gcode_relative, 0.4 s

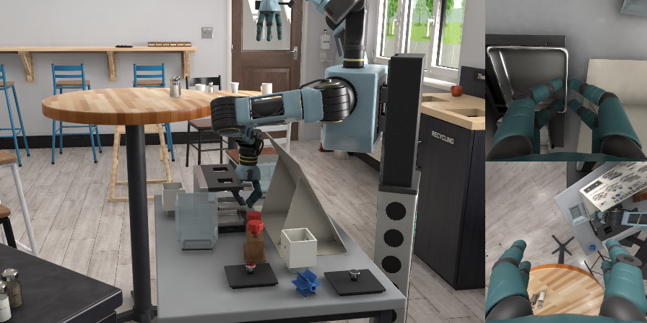R 387 -229 571, 0 0 -100, 0 100 0, 112, tips 19 -66 131, 19 66 131, -19 66 131, -19 -66 131. L 381 22 36, 5 4 -100, -86 -51 -6, 8, tips 19 12 130, 19 -13 131, -19 -13 131, -19 12 130. Base. Camera -195 1634 633, 33 -91 -26, -94 -34 1

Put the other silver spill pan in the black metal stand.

T2 G91 G1 X-10.7 Y-13.9 Z19.0 A-1.8 B2.4 C-0.7 S11.8
T2 M100 (thumb) 0.0 1.0 0.6
T2 M100 (ring) 0.0 1.1 0.8
